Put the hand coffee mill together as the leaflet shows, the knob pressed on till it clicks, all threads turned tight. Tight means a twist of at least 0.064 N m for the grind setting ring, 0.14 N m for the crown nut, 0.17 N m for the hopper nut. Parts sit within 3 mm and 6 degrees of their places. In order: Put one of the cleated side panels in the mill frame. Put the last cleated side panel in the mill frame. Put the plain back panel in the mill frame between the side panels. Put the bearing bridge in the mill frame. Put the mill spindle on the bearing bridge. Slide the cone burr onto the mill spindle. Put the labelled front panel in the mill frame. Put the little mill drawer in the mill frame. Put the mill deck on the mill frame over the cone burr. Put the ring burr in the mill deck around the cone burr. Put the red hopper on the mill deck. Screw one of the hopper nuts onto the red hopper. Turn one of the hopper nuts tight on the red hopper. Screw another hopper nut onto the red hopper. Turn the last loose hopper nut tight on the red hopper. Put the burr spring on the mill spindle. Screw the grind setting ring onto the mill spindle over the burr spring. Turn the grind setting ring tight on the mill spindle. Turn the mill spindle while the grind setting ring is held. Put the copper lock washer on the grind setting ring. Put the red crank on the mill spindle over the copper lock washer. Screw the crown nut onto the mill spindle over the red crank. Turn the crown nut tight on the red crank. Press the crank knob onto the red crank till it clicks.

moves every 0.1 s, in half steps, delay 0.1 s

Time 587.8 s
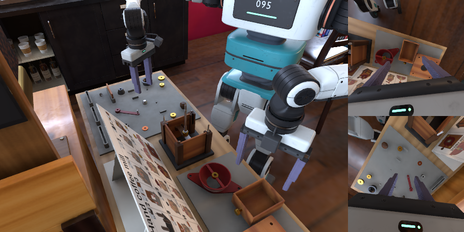C542 R464632442501600500446500416060e461556515 L551628335500600500578500437113e625557348

R438538574501476501500
R438538574500476500500
R437540575500476500500
R437538575501476501500
R438538574501478501500
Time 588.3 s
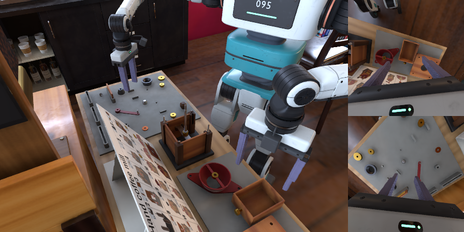C542 R447643463501600500466500406060e466561533 L551627335500600500578500437113e625557348

R438538574501478501500
R441536571499478501500
R446534565499478501500
R461532549501484501500
R478530524501492501500
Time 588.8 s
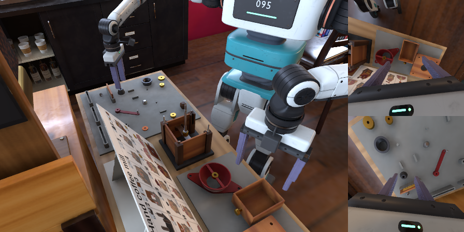C542 R431653482500600500486500401060e471563541 L551627335500600500578500437113e625557348

R492522509
hold
R500502500
hold
hold
R503512497
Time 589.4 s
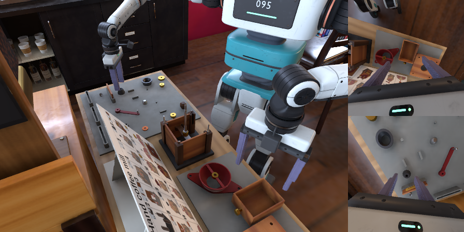C542 R429657484500600500488500401060e471563541 L551627335500600500578500437113e625557348

R503524494
R501534496
R501538499e489500485
R500532500
R499520499
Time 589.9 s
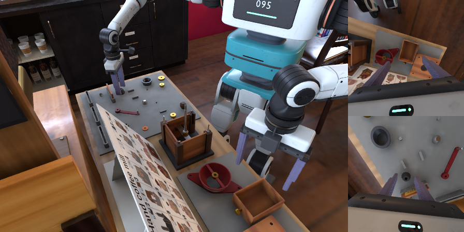C542 R430664483500600501488501401060e469564538 L551627335500600500578500437113e625557348

hold
R500502500500498500500
R500500500500498500460
R500500500500500500460
R500500500500500500460
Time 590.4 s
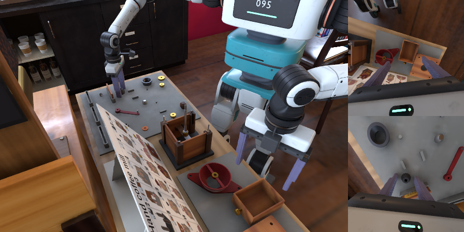C542 R429666483500600500489500401060e468564537 L551627335500600500578500437113e625557348

R500500500500500500460
R500500500500500500467
hold
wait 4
R501484499
R507466493
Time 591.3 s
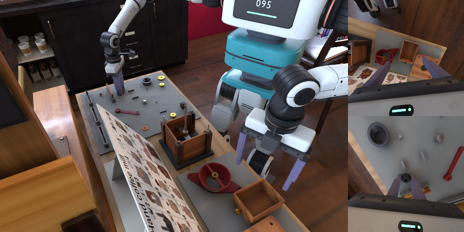C542 R430666483500600500489500401033e468564537 L551627335500600500578500437113e625557348

R523454472500496500500
R540448450500490500500
R554450435500488500500
R560452428500486500500
R564454426501486499500
